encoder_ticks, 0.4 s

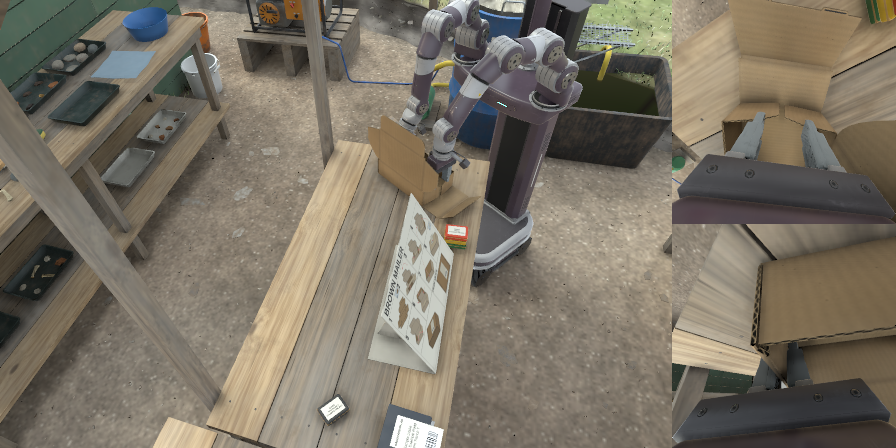R joints -13 37 37 94 21 -22 -11, 521 -112 41, 55 -1 -83, -4 100 -4, 14. L joints -8 38 29 76 -1 35 -82, 504 125 81, 2 1 -100, 100 -2 2, 52. Torso joints 784. Base. Camera 1428 931 1288, -33 -56 -76, -80 59 -8
1899,2471,2464,3120,2282,1797,1918,14,1953,2484,2377,2918,2039,2450,1116,52,784,0,0,2048

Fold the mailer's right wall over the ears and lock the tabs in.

1881,2517,2441,3111,2382,1778,1826,8,1953,2495,2378,2913,2043,2451,1111,53,782,0,0,2048
